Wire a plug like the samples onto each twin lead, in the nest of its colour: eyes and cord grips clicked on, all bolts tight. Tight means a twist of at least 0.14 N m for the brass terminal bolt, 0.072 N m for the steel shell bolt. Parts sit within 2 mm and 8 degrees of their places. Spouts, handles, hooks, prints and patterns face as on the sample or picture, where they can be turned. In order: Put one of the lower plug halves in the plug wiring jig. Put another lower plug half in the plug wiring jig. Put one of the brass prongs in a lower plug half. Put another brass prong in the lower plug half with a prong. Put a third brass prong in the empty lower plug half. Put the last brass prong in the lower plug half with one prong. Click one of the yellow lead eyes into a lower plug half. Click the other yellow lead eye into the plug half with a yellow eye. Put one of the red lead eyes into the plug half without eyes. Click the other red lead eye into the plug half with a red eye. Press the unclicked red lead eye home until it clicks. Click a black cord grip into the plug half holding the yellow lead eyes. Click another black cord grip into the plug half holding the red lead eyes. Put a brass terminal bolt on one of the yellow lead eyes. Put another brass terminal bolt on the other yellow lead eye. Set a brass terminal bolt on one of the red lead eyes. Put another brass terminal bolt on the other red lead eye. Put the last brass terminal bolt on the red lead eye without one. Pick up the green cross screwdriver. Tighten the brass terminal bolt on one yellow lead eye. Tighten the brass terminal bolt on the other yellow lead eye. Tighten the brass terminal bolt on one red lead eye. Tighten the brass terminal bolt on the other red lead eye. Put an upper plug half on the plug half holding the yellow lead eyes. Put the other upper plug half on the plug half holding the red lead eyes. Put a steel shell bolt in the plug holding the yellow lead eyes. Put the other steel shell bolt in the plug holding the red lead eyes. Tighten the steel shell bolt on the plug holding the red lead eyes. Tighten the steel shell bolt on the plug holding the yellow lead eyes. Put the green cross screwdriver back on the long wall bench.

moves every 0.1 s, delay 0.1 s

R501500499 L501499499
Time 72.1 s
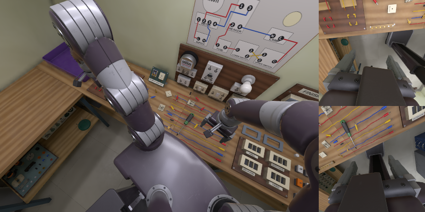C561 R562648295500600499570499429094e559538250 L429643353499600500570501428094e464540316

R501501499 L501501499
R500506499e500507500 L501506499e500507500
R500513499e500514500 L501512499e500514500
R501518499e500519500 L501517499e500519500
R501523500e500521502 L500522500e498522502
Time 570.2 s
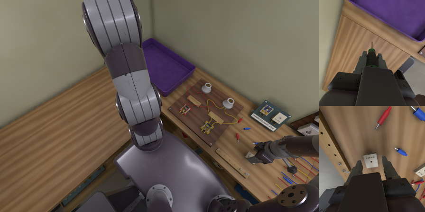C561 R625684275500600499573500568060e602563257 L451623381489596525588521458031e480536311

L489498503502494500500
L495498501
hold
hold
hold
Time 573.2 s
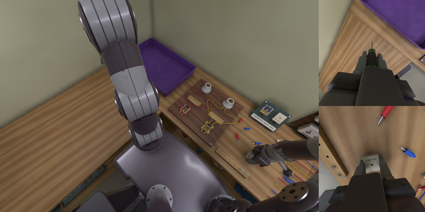C561 R625692272500600500573500568041e605569258 L446623384487595527592522467031e478536313

R500493499
R498485500500499500500
R494475504500495500500
R486469509500489500500
R473472519500478500500
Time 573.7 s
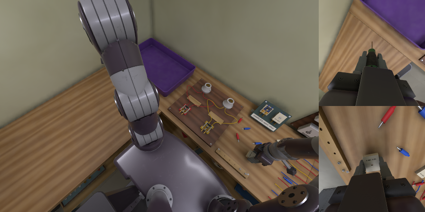C561 R623684274501600500569500572041e602564256 L446623384487595527592522467031e478536313

R462481528500468501500
R456491532500464501500 L500499499
R455497533500462501500
R455499533500462501500
R455500533501462501500
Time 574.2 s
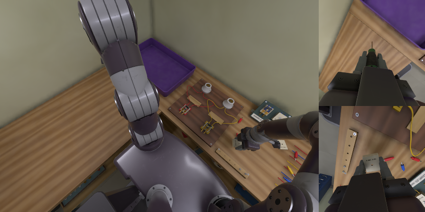C561 R602677290501600499513501599041e586557263 L446623384487595527592522467031e478536313

R455500532501462501500
R456500531501463501500
R459499530501466501500
R464500526500470501500
R471501520501476501500
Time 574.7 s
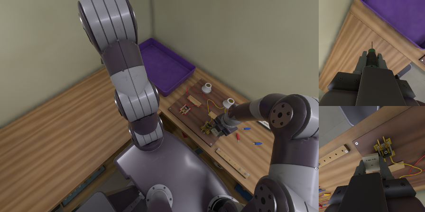C561 R579677307501600499448501586041e571558273 L446623384487595527592522467031e479536313

R478502515501482501500
R488505509501490501500
R496507502
R500504499
R501500499500500500500
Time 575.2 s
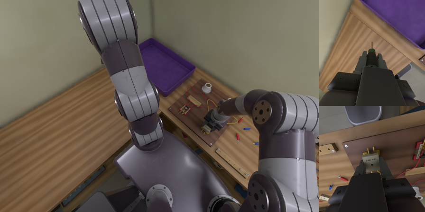C561 R571679312500600500431500572041e566562277 L446623383487595527592522467031e479536312

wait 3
R500500499
hold
hold
R500499499
hold
R503501502501500501500
R507504504502500502500
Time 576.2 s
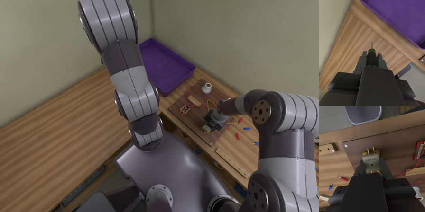C561 R571679313500600500431500572041e566562278 L446623384487595527592522467031e478536312

R506506502504499503500
R502507500504500503500
R500506499504500503500
R499504499504500503500
R500503499
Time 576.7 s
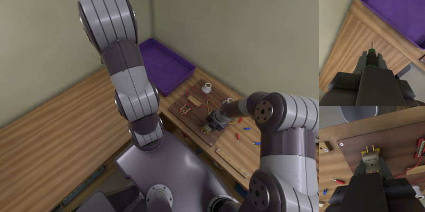C561 R573683314495600505431493572041e569564278 L446623384487595527592522467031e478536312

R500503499501500501500
R499502500
R499500500500500500500
R499499500497500497500
R499500499494500495500
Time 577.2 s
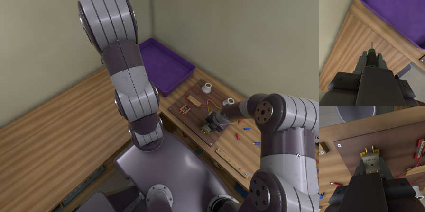C561 R573685314493599508431490572041e570565278 L446623384487595527592522467031e478536312

R500501499495500495500
R501500500497500496500
R501500499
hold
R500501498
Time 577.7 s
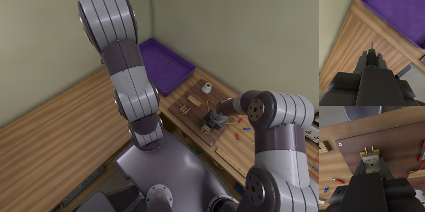C561 R573685315500600500431500572041e567566281 L446623383487596527592522467031e479536312

R500501499
R499502499
hold
R500502498
R500501498
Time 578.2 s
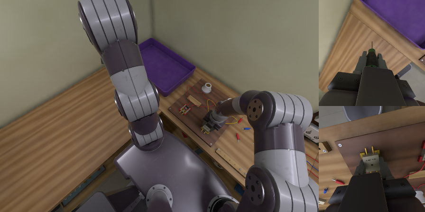C561 R573685315500600500430500572041e567567281 L446623384487595527592522467031e478536313

R500502499
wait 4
R500501499
R500500499500500500513
R500499499
hold
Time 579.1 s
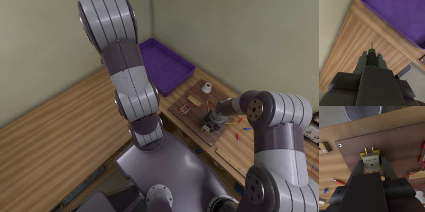C561 R573685314500600500430501572054e567567281 L446623384487596527592522467031e478536313

hold
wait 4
R501493499
R503487498500501500500
R513482495500509500500
R526481492500518500506
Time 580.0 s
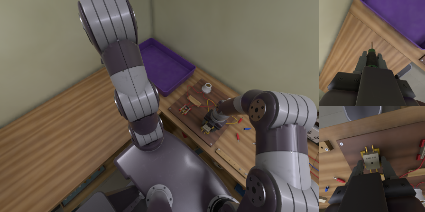C561 R573683314500600500431500572054e567565280 L446623384487596527592522467031e478536312

R540486490500527500500
R550493488500533500500
R554498487500536500500
R555499486500537500500
R555499486500537500500
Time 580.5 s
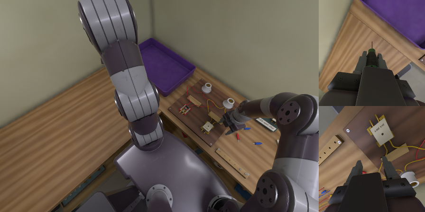C561 R595677309500600500476500597060e580561274 L446623384487596527592522467031e478536313

R555500485500537499500
R555500485499537499500
R555500486499537499500
R555500486500537499500
R555500486500537499500
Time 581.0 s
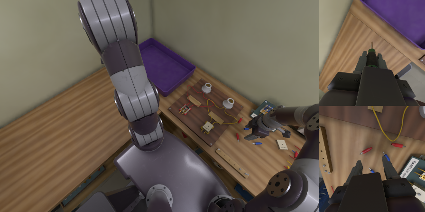C561 R625677302499600500545501589060e597566268 L446623384487596527592522467031e478536313

R555499486500537499500
R555500486500537499500
R554500486500536499500
R553501486500536499500
R548504487500532499500
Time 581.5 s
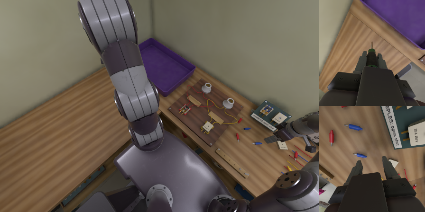C561 R654677295499600500592501540060e612576263 L446623384487595527592522467031e478536313

R539507490500527499500
R528512493500520499500
R518515495500512499500
R508513497500505499500
R502509499
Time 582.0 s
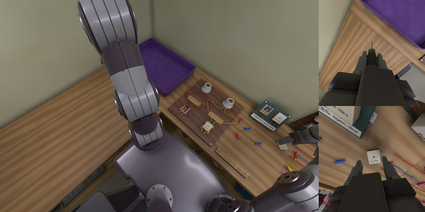C561 R673682291499600499600501496060e621591260 L446623384487595527592522467031e478536313

R500504500
R500501500
hold
hold
hold
R500504498500501500500
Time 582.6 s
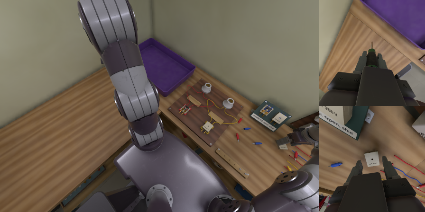C561 R674685291500600499600500495060e622593260 L446623384487595527592522467031e478536313

R500509497
R501512497
R501512498
R500511498
R500507499
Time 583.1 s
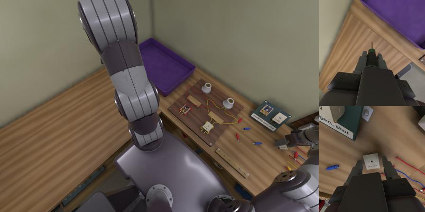C561 R674690290500600499600500494060e623597260 L446623384487595527592522467031e478536313

R499504499
hold
hold
R499499499500500500475
hold
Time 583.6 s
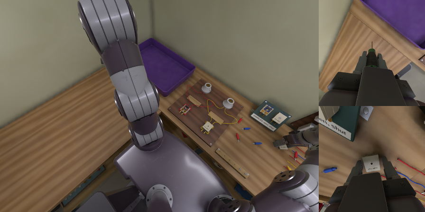C561 R674692290500600499600500494060e623598260 L446623384487595527592522467031e478536313

hold
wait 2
R500499499501500500493
hold
R500500499500500500500
hold
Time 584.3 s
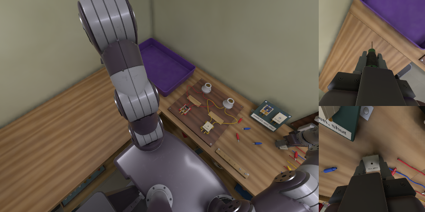C561 R674692290500600500600500494041e623598260 L446623384487595527592522467031e478536313

hold
R499493500
R498484500
R492473502500501500500
R483467506500503500500
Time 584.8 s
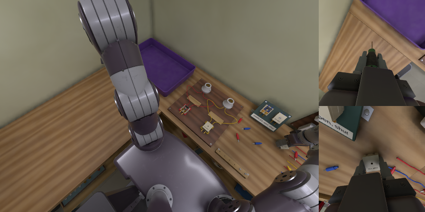C561 R674689290500600500600500494041e622595260 L446623384487595527592522467031e478536313

R466472513500506501500
R452481520500508501500
R444490523500509501500
R442497524500509501500
R442500524500509501500
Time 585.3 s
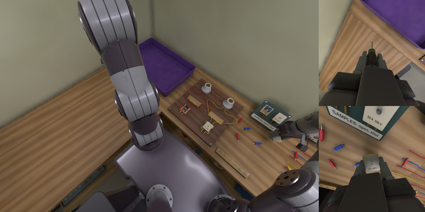C561 R654677299501600500598499483041e611577265 L446623384487595527592522467031e478536313

R442500524500509501500
R442499524500510501500
R441499524501510501500
R441499524501510501500
R442500523500509501500
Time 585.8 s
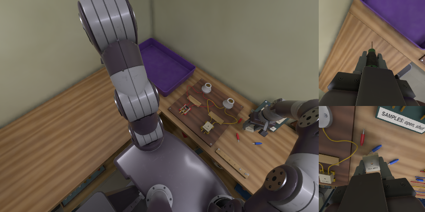C561 R623677312501600500594499465041e594569273 L446623384487595527592522467031e478536313

R443500524500509501500
R442500524501510501500
R442500523501510501500
R442500523500509501500
R441499524500509501500
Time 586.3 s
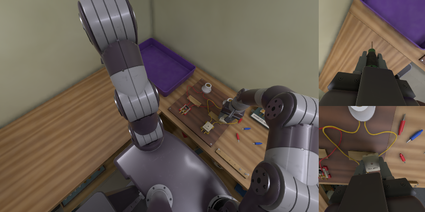C561 R592677325501600500586499448041e576568281 L446623384487595527592522467031e478536312

R442499524501510501500
R443500523501510501500
R445500522501509500500
R450500520500508500500
R457500517500507501500
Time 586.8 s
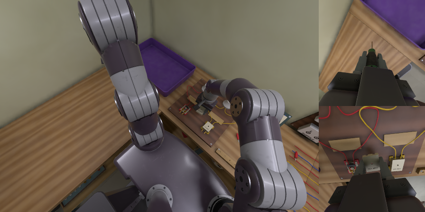C561 R561677339502600499575498434041e559572288 L446623383487595527592522467031e479536312

R466501513501505501500
R474502510501504501500
R485505506
R495506501
R500504499
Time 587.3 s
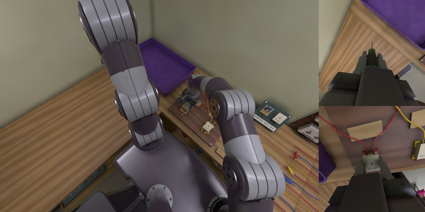C561 R545678346501600499569499427041e550578291 L446623383487595527592522467031e479536312

R501501499
hold
hold
hold
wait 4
R498501495501500501500
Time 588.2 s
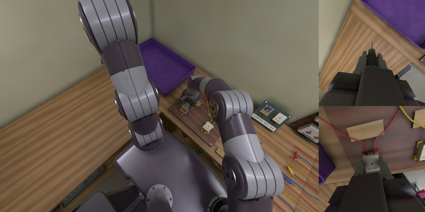C561 R545680346501600499569499427041e549579291 L446623383487595527592522467031e479536312

R496503492503500502500
R497505494504500503500
R499506497503500503500
R501505499503500503500
R501505499504500503500
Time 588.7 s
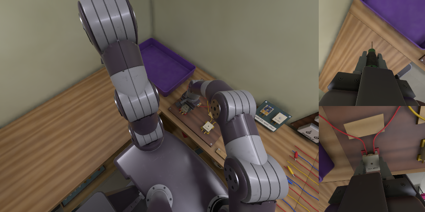C561 R543682344496600504569506427041e550578290 L446623383487595527592522467031e479536312

R500504499
R499502499
R499501499
R499500500499500500500
R499500500497500498500
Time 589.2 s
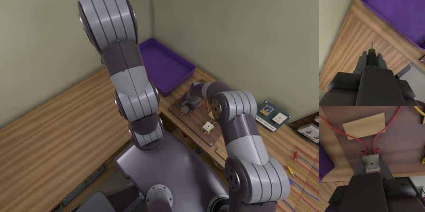C561 R543684344494600507568509428041e551578290 L446623383487595527592522467031e479536312

R500500499495500495500
R500501499495500495500
R500501499497500497500
hold
hold
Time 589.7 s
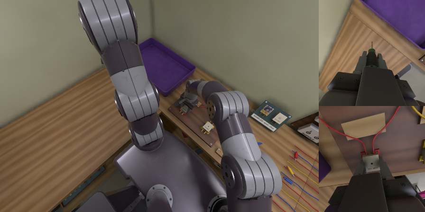C561 R543685344501600500569499427041e549582292 L446623383487596527592522467031e479536312

R500500499500500500500
hold
R500500499
R500500499
R500501498
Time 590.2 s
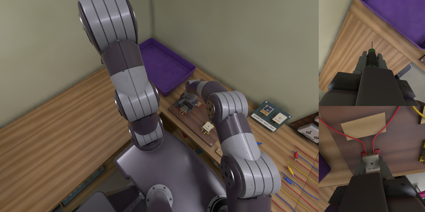C561 R543685344501600500569499427041e548582292 L446623383487596527592522467031e479536312

hold
R500502498
hold
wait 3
R501501499
R501500499500500499513
